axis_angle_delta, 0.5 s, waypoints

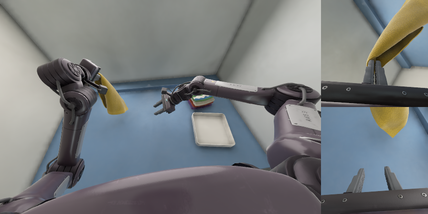R 501 -44 157, 9 72 -69, 99 -4 9, 43. L 563 210 382, 78 1 -63, -47 68 -56, 3. Base. Camera 129 -12 689, 59 -9 -81, -16 -99 0

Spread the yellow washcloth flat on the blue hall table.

right position: 0.0 0.0 0.0
left position: -0.1 -0.2 0.1; rotation: -0.73 0.26 0.63 16.7; gripper: 0.4
base: 0.0 0.0 0.0
